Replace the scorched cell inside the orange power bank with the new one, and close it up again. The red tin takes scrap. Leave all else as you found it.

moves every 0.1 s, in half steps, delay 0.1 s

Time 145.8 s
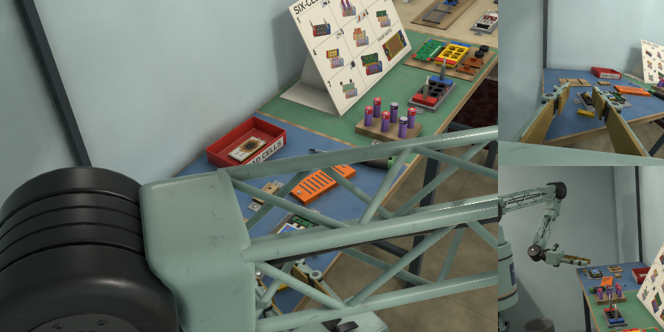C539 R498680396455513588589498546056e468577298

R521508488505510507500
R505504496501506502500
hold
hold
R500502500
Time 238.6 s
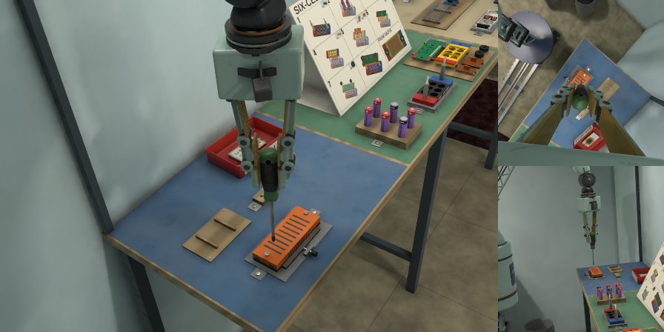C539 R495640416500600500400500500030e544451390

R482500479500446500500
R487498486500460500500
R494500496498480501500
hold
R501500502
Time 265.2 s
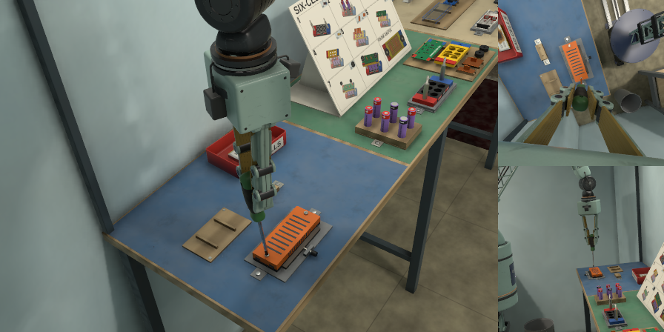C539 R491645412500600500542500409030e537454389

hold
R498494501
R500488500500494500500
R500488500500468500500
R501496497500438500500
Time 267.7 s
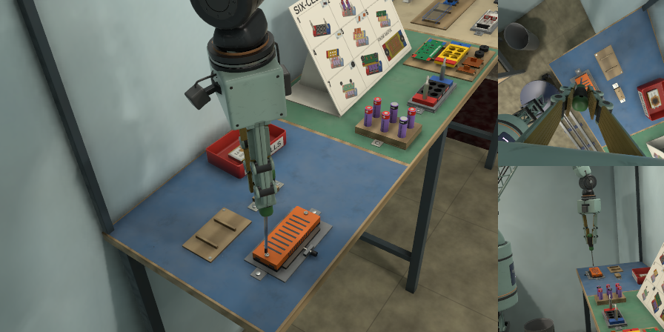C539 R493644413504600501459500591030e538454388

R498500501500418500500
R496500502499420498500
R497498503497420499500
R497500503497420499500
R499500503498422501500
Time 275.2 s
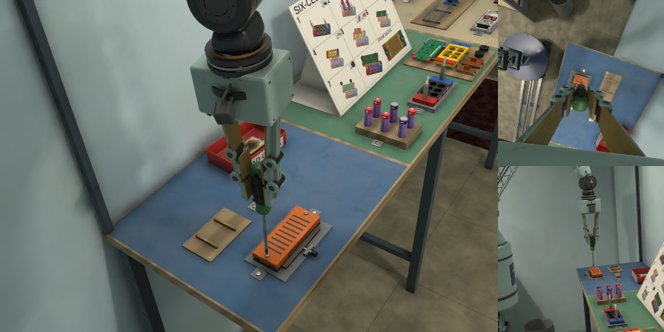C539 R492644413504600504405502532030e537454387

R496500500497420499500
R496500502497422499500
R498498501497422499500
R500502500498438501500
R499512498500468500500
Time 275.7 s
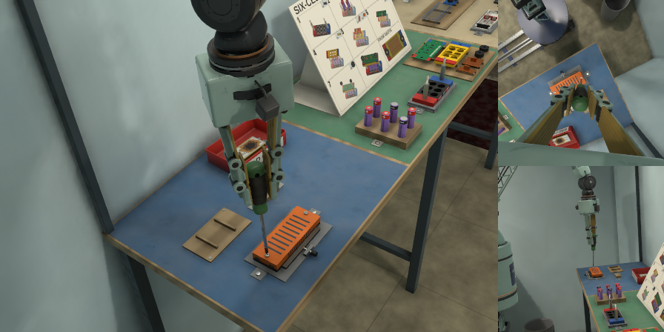C539 R491644414501600503409502459030e538454388

R500516500500506500500
R498510501502544499500
R502504499503570501500
R504504498503578501500
R504504500501580502500
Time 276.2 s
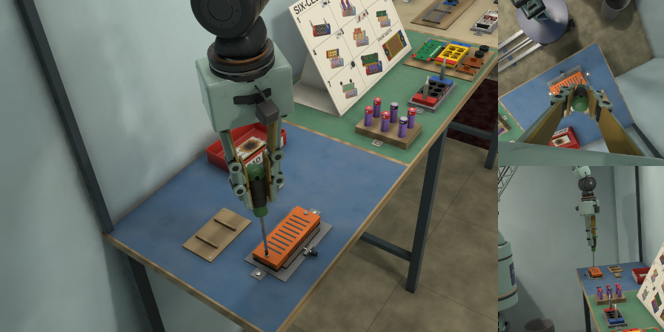C539 R491646414502600504401503487030e536455388

R504504498501582502500
R502504499500584500500
R502504499500584500500
R500504500500586500500
R503504497501586502500
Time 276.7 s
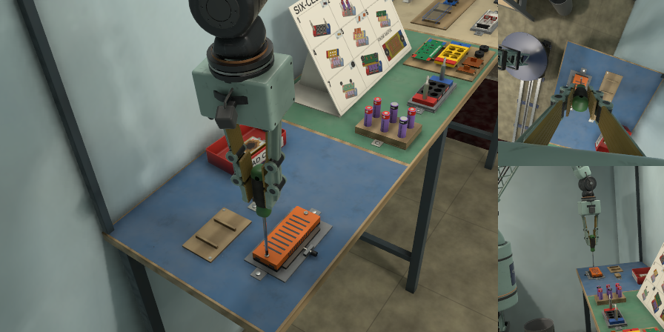C539 R492646414504600503420502559030e536455389

R502504495503586501500
R502504495503588501500
R503504497501588502500
R501504497501590502500
R500504496501590502500
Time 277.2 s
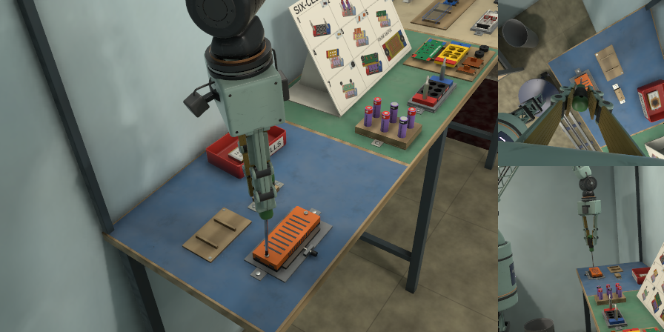C539 R493646413505600502488499599030e536455389

R497504497500590500500
R500504496501576502500
R502504499499544503500
hold
hold
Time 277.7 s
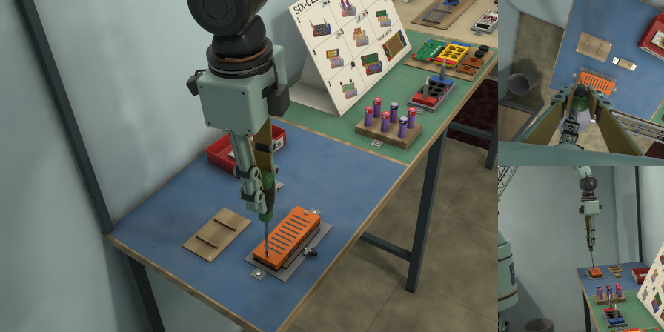C539 R492646412504600500545498590030e536455389

R500504500
R500498500
R501480497501502502500
R498466505502498505500
R492456517508490514500
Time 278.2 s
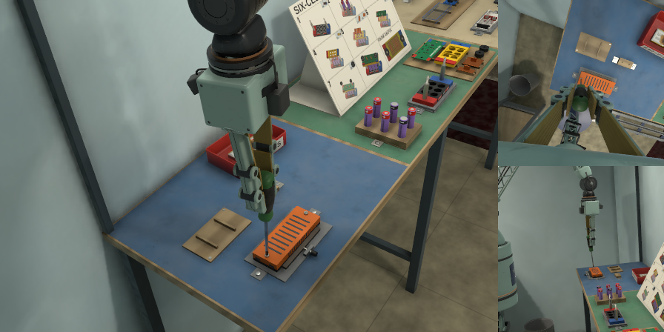C539 R492645412504600500545498589030e539453388

R486470532513486520500
R483482547515494524500
R491482559514504527500
R497484573512510527500
R505490576512512527500
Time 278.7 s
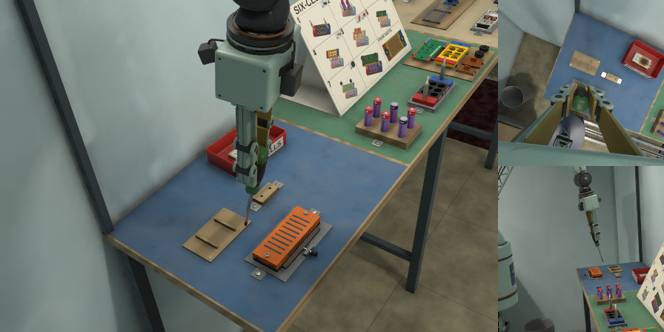C539 R489637424483598511541497591030e549448390

R514496566512514523500
R521500558512512521500
R529502560511510519500
R532510553511508519500
R537514558514502518500
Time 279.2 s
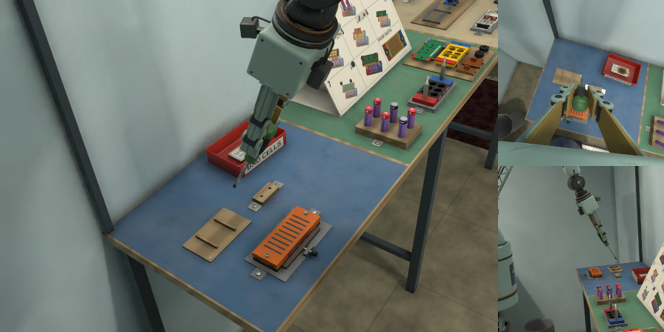C539 R494637440464591522551499586030e554449400

R544516570518494516500
R548516573519488513500
R548516575518486512500
R550516578516486512500
R551520580515486513500
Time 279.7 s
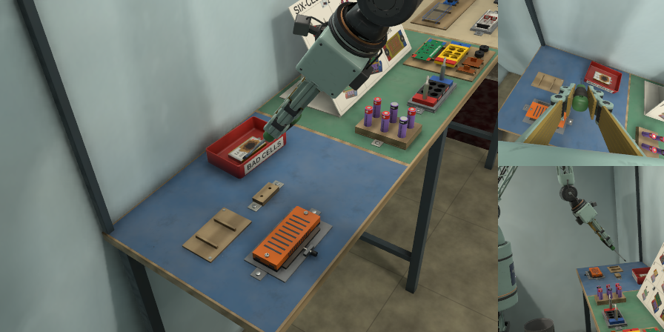C539 R505641459449580531543492590030e560457423

R550520574515488515500
R549522570514490518500
R550526563515492520500
R550528559513490520500
R551532552512490523500
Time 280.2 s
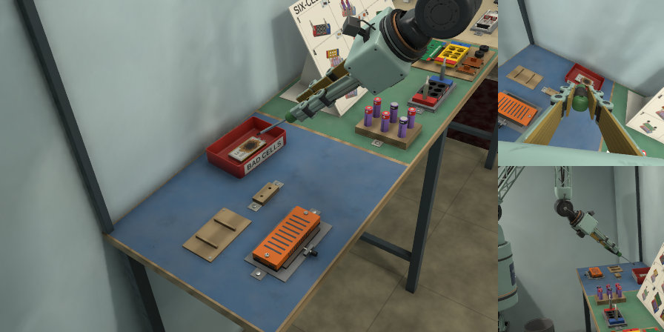C539 R519647478434567534535486593030e575474455

R552538545511490526500
R554540537510492528500
R554542529508496529500
R557544525508498527500
R558548518508500527500
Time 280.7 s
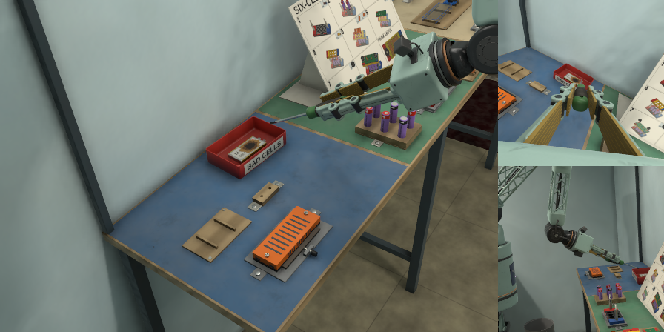C539 R533657488419547535532485594030e600505486

R558548503505502526500
R557546495502504525500
R550544484500504524500
R547546477500504524500
R542546471500506524500
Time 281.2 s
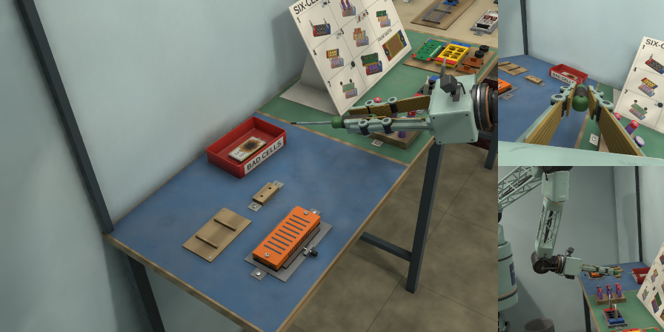C539 R548669488411526538537490592030e625542503

R538548463498506525500
R534546463497506523500
R525546472499504518500
R513544481500502509500
R506542493499500503500
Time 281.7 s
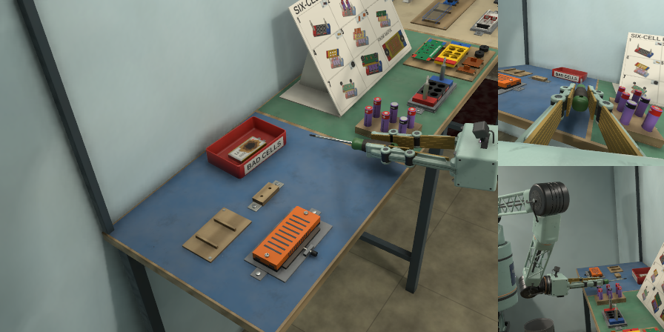C539 R557681480410509543543499590030e640577508

R500536500
R498522501
hold
hold
R500500500500498500520
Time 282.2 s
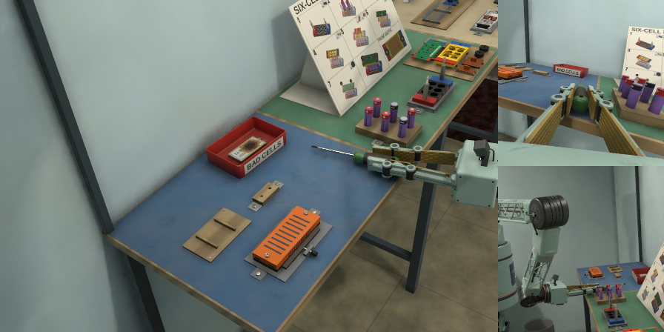C539 R557687479410509543543499590030e640581508

hold
hold
hold
hold
hold
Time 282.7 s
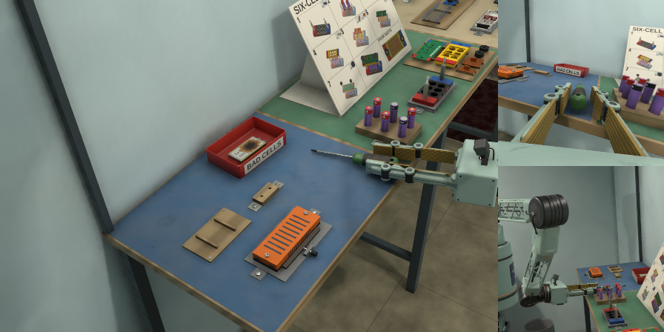C539 R557687479410509542542500591050e640581508

hold
hold
R500482500
R500462500
R496452502495498493500
R493454505492496486540
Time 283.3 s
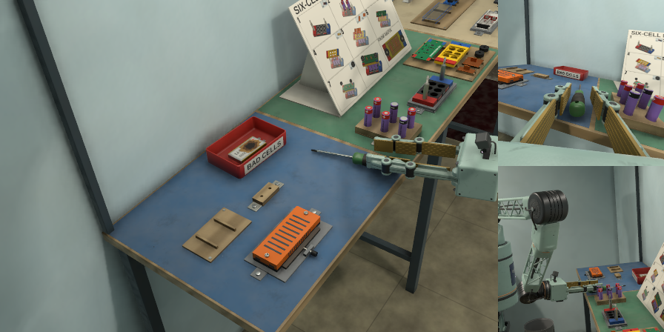C539 R557681479410511542542500591050e640572508

R489460505489492481500
R488468507486490478500
R484472509487490475500
R483470510489492474500
R482468508488494473500
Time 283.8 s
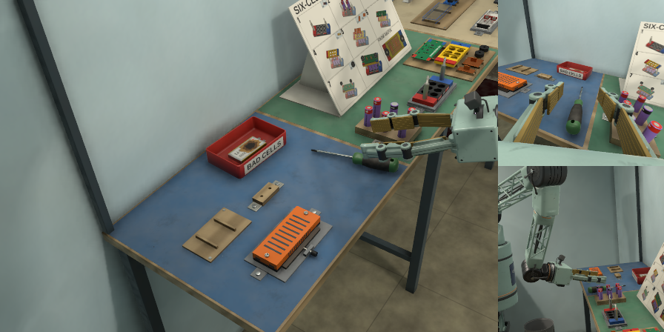C539 R553672481412533533536502593090e630536501

R482466508490496472500
R480466509492496471500
R478466510490498472500
R478464510490500472500
R478462510491504469500
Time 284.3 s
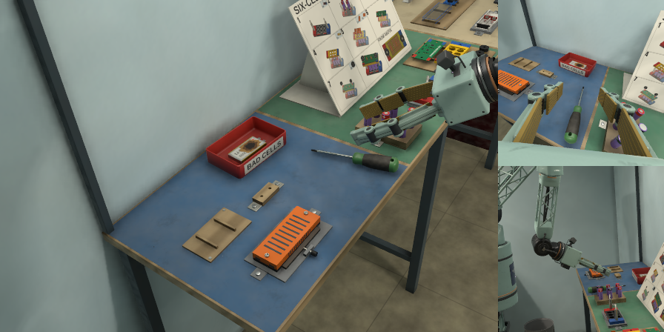C539 R548663484422556526534503594090e613499484

R475462509493506468500
R473460508493508468500
R476464511492510473500
R482470508493510479500
R489482505496506486500
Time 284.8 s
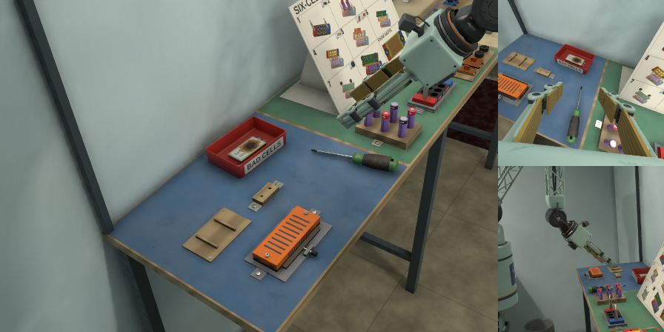C539 R542653486439575526540501592090e595472459

hold
hold
hold
hold
hold
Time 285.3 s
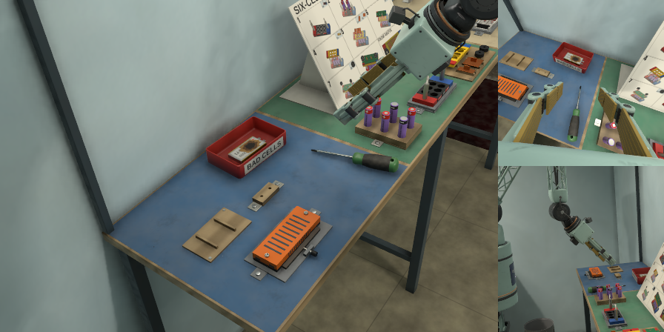C539 R541653486441577526541500591090e593470456

hold
hold
hold
hold
hold
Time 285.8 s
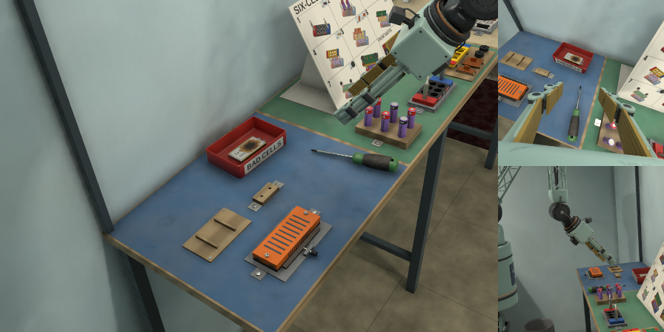C539 R541653486441577526541500591090e593470457

done
